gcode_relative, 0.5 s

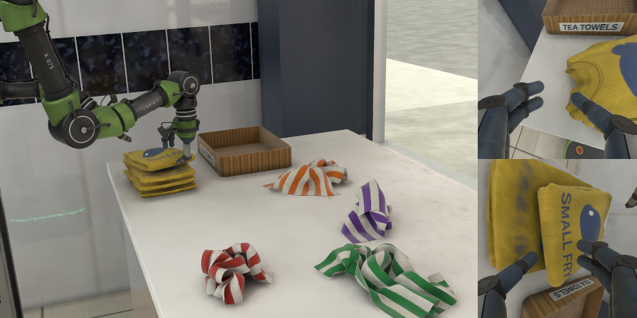R 455 19 112, -21 58 -78, -27 74 62, 50, tips 0 -34 145, 12 33 147, -12 33 147. L 331 211 136, 66 29 -69, 17 -96 -24, 35, tips 0 26 145, 12 -26 147, -12 -26 147. Base. Camera 132 -1733 644, 27 91 -30, 95 -30 -5

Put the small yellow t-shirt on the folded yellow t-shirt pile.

T1 G91 G1 X0.5 Y0.3 Z-4.5 A0.0 B0.0 C0.0 S50.5
T2 G91 G1 X0.0 Y0.0 Z0.0 A0.0 B0.0 C0.0 S35.4
